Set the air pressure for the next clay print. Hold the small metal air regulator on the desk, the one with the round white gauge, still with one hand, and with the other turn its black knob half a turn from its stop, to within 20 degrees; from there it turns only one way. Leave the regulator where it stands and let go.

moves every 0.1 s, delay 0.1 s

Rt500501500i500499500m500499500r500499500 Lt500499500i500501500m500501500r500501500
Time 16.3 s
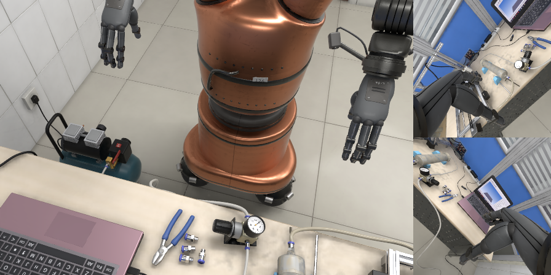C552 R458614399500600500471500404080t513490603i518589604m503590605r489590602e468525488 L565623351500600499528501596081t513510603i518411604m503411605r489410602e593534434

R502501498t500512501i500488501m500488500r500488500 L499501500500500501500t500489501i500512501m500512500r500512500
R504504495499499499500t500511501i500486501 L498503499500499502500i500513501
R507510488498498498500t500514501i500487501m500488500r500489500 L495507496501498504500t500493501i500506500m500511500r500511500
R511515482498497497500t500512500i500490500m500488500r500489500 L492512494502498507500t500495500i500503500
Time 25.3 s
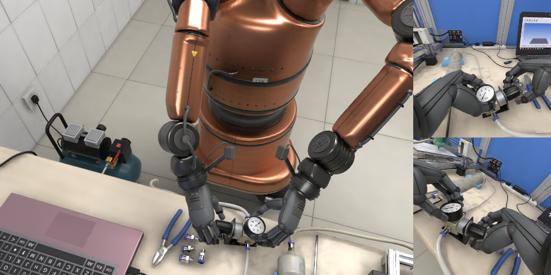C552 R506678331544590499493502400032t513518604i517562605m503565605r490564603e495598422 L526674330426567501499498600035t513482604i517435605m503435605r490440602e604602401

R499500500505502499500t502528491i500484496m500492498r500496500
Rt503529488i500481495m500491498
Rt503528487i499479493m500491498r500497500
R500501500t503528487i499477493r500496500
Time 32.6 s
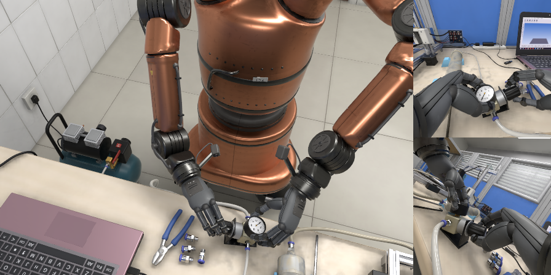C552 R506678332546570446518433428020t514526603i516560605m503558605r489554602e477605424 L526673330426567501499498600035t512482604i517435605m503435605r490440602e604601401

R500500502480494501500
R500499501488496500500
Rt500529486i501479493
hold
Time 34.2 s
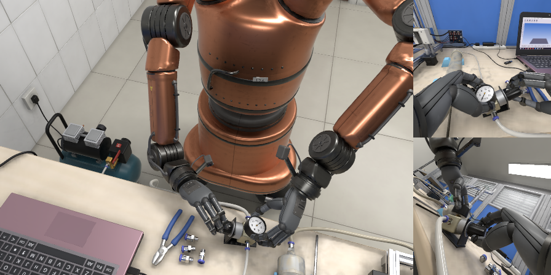C552 R506678332551555434523417449021t513525604i518559605m503558606r489554602e477619426 L526673330426567501499498600035t512483604i518435605m503435605r490440602e604601401

R499498502t500496500i501505500m500505500r500505500 Lt500504500i499495500m500495500r500495500
R499498503t500486500i500513500m500512500r500516500 L502498500t500515500i500488500m500487500r500487500
R498498503t500484500i500508500m500509500 L503496500t501515500i500485499m500487500r500487500
R495495506t500488500i499504500 L507492500t501510500i500491500m500493500r500488500
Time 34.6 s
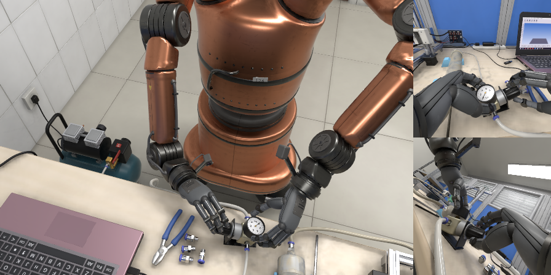C552 R506677333551555434523417449033t513519604i519565606m503564606r489560602e476618426 L526673330426567501499497600048t511489605i517429606m503428605r490434603e604601401

R492490511t500496501 L512487500i500500499m500501500
R488482516 L517479500i500504500
R486476520 L521472500
R484471522t500501500e485458502 L524467499
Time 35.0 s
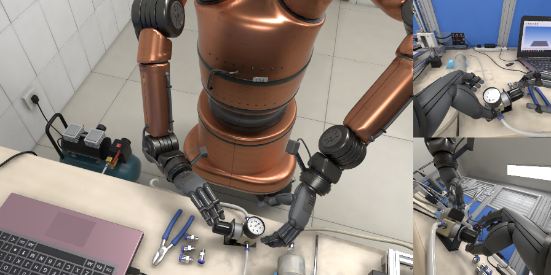C552 R503674336551555434523417449049t513507604i518570606m503570606r489570602e472610426 L530669330426567501499497600064t512499605i517422605m503422605r490423603e609596403

R484468522 L524464499
R487473517 L519469499
R491481512 L513479500t500499500
R495490506 L506488500
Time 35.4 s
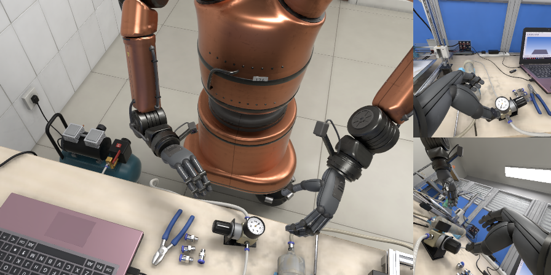C552 R497661345550555433523417449048t513509605i518569606m503570606r489570602e465593427 L540655329426567501499497600063t512499605i517423605m503423605r490423603e616586407

R498496502 L503495500
hold
hold
hold
hold
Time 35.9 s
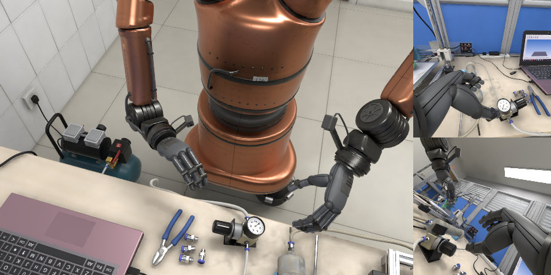C552 R495658347551555434523417449048t513509605i518569606m503570606r489570602e464590428 L543651329426567501499497600062t512498605i517423605m503423605r490422603e617584408

hold
R500500500
hold
hold
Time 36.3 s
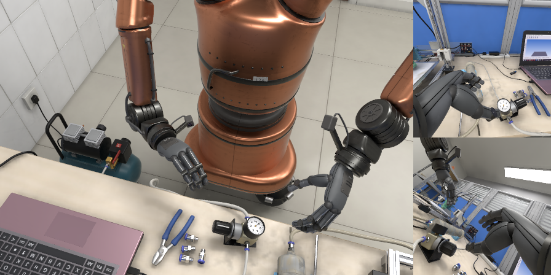C552 R495658347551555434523417449048t513509605i518569606m503570606r489570602e464590428 L543651329426567501499497600062t512498605i517423605m503423605r490422603e617584408

hold
hold
hold
hold
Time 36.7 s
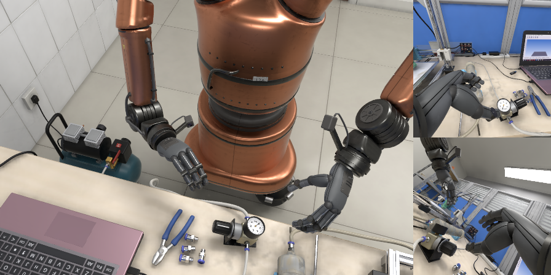C552 R495658347551555434523417449048t513509605i518569606m503570606r489570602e464590428 L543651329426567501499497600062t512498605i517423605m503423605r490422603e617584408

hold
hold
hold
hold
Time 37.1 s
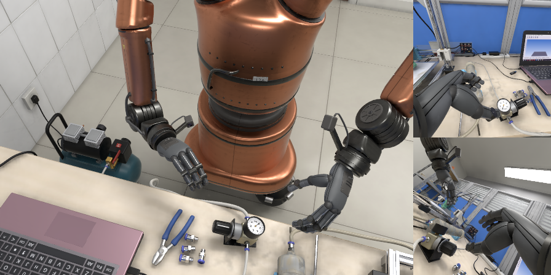C552 R495658347551555434523417449048t513509605i518569606m503570606r489570602e464590428 L543651329426567501499497600062t512498605i517423605m503423605r490422603e617584408

done
